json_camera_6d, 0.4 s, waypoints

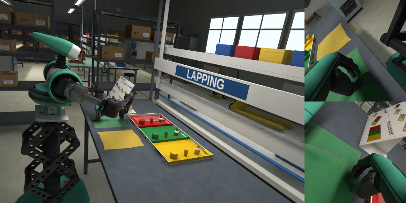R -243 130 1680, -11 95 28, -35 -30 89, 18, tips 15 31 125, 23 63 126, 7 63 125, -10 40 66, -21 39 60. L -420 130 1615, -11 96 27, -34 -29 89, 13, tips 15 -33 124, 23 -61 125, 6 -61 125, -10 -40 66, -21 -39 59. Base. Camera 1491, 11 -96 -27
{"right": {"position": [-0.243, 0.130, 1.680], "rotation": [-0.930, -0.004, -0.367, -0.350, -0.299, 0.888], "gripper": 0.018, "thumb": [0.015, 0.031, 0.125], "index": [0.023, 0.063, 0.126], "middle": [0.007, 0.063, 0.125], "ring": [-0.010, 0.040, 0.066], "little": [-0.021, 0.039, 0.060]}, "left": {"position": [-0.420, 0.130, 1.615], "rotation": [-0.934, -0.003, -0.356, -0.340, -0.292, 0.894], "gripper": 0.013, "thumb": [0.015, -0.033, 0.124], "index": [0.023, -0.061, 0.125], "middle": [0.006, -0.061, 0.125], "ring": [-0.010, -0.040, 0.066], "little": [-0.021, -0.039, 0.059]}, "base": [0.000, 0.000, 0.000]}

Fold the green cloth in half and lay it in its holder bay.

{"right": {"position": [-0.244, 0.127, 1.679], "rotation": [-0.930, -0.004, -0.367, -0.350, -0.298, 0.888], "gripper": 0.043, "thumb": [0.015, 0.018, 0.125], "index": [0.023, 0.076, 0.126], "middle": [0.007, 0.076, 0.125], "ring": [-0.010, 0.040, 0.066], "little": [-0.021, 0.039, 0.059]}, "left": {"position": [-0.419, 0.124, 1.613], "rotation": [-0.934, -0.003, -0.356, -0.340, -0.292, 0.894], "gripper": 0.013, "thumb": [0.015, -0.033, 0.125], "index": [0.023, -0.061, 0.125], "middle": [0.006, -0.061, 0.125], "ring": [-0.010, -0.040, 0.065], "little": [-0.021, -0.039, 0.059]}, "base": [0.000, 0.000, 0.000]}
